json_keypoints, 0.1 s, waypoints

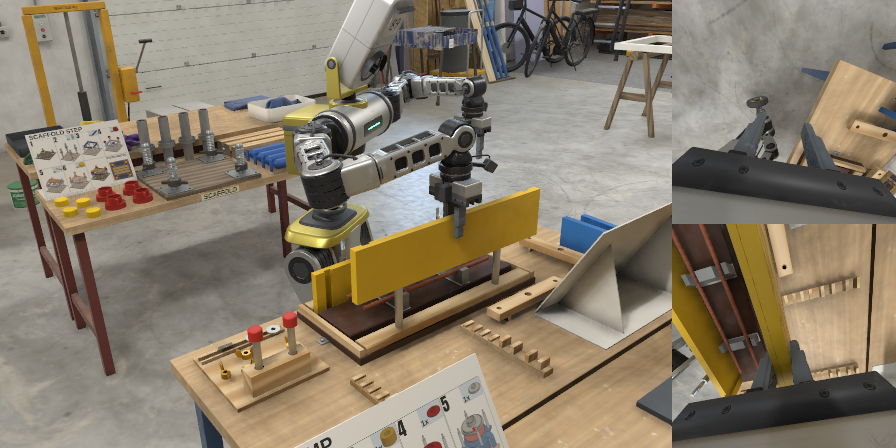R 415 -268 1061, 0 0 -100, 88 -48 0, 18. L 267 400 1030, 0 0 -100, 93 -37 0, 50. Base. Camera 766 -1467 1604, -43 81 -39, 89 45 -5
{"right": {"points": [414.4, -267.7, 1180.8, 398.1, -259.1, 1060.7, 431.3, -277.2, 1060.9]}, "left": {"points": [267.3, 400.6, 1150.1, 299.9, 387.1, 1030.2, 235.0, 413.0, 1029.9]}, "base": [0.0, 0.0, 0.000]}

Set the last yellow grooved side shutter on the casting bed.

{"right": {"points": [385.7, -220.0, 1203.8, 376.6, -215.7, 1083.8, 394.3, -224.9, 1083.8]}, "left": {"points": [266.1, 401.0, 1149.9, 298.7, 387.5, 1030.0, 234.0, 413.7, 1029.8]}, "base": [0.1, 0.0, 0.000]}
